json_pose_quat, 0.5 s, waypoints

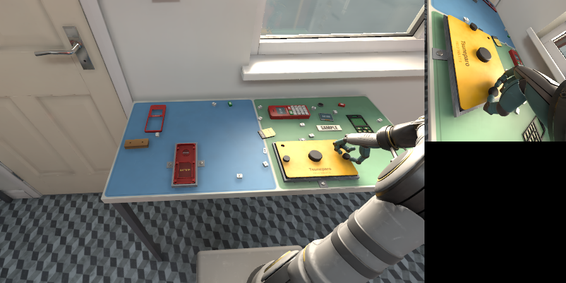R 386 -274 822, 0 0 -100, 79 62 0, 12, tips 15 22 91, 15 57 92, 5 37 62. Base. Head -3 48. Camera 18 154 1327, 67 -4 -74, -5 -100 0
{"arm": {"position": [0.386, -0.274, 0.822], "rotation": [0.001, -0.438, -0.899, 0.000], "gripper": 0.012, "thumb": [0.015, 0.022, 0.091], "index": [0.015, 0.057, 0.092], "middle": [0.005, 0.037, 0.062]}, "base": [0.000, 0.000, 0.000], "head": [-0.053, 0.839]}

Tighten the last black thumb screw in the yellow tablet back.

{"arm": {"position": [0.385, -0.272, 0.821], "rotation": [0.003, 0.000, -1.000, -0.003], "index": [0.014, 0.057, 0.091]}, "head": [-0.056, 0.839]}
